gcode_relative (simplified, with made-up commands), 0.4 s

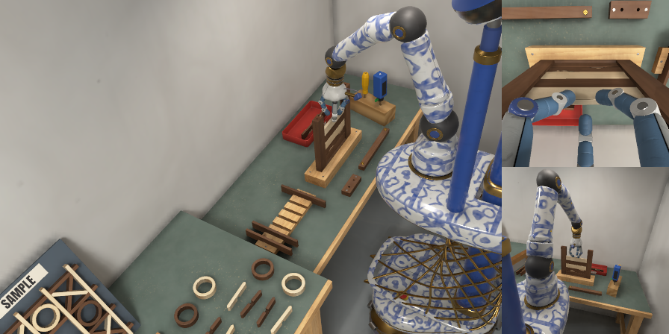R 454 -57 238, 7 0 -100, 51 86 3, 30, tips 0 -23 146, 20 11 147, -20 12 147. Base. Camera -239 1208 1395, 49 -53 -69, -82 -55 -15

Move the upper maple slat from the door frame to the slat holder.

G91 G1 X1.2 Y-1.1 Z-20.2 A0.0 B0.0 C0.0 S22.9
M100 (thumb) 0.0 3.1 -1.0
M100 (index) -4.7 -1.4 -2.0
M100 (middle) 5.2 -3.0 -2.0
